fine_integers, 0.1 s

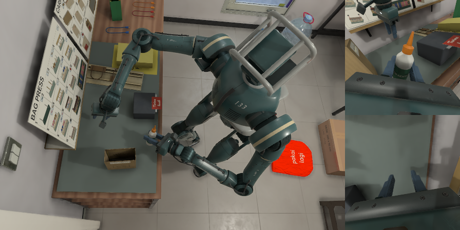R 596 -263 114, 27 -20 -94, 87 -37 33, 44. L 436 -80 99, 50 -84 -21, -81 -37 -46, 34. Base. Camera 654 249 1259, -29 -29 -91, -86 49 12
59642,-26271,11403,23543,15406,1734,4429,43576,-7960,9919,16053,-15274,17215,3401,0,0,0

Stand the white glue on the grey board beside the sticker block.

59354,-26285,11198,23734,15456,2023,4429,43455,-10892,8855,16035,-13626,16239,2950,-3,-7,0
